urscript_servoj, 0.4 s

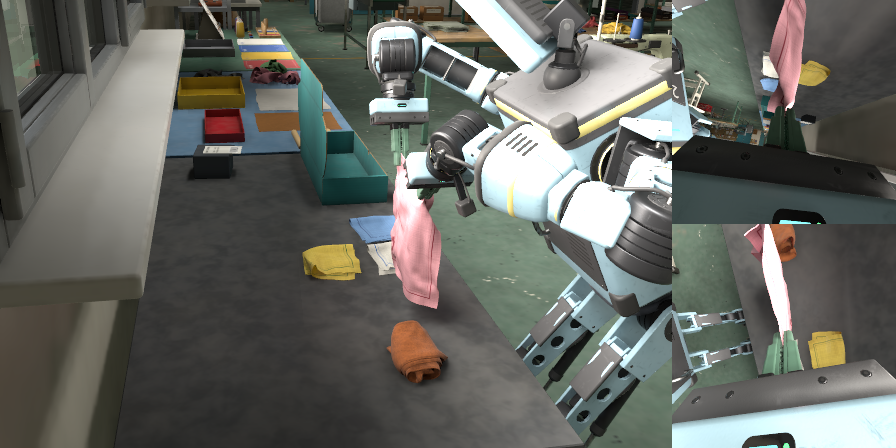R joints 144 33 -95 112 118 -69 -13, 424 -34 283, 1 38 -93, 100 0 1, 2. L joints 124 62 -81 120 126 -61 145, 424 135 278, 0 -73 -68, 100 0 0, 2. Torso joints 398. Base. Camera 792 1245 710, -17 -90 -40, -98 18 2
servoj([2.5125, 0.5734, -1.6544, 1.9508, 2.0610, -1.2052, -0.2194]) # right
rq_move(250) # right
servoj([2.1702, 1.0820, -1.4202, 2.0991, 2.1907, -1.0572, 2.5340]) # left
rq_move(249) # left
set_torso([0.398])
set_base([0.000, 0.000, 0.0000])

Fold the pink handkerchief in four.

servoj([2.4957, 0.5756, -1.6631, 1.9642, 2.0391, -1.1897, -0.2133]) # right
rq_move(245) # right
servoj([2.1472, 1.0865, -1.4257, 2.1114, 2.1771, -1.0322, 2.5252]) # left
rq_move(255) # left
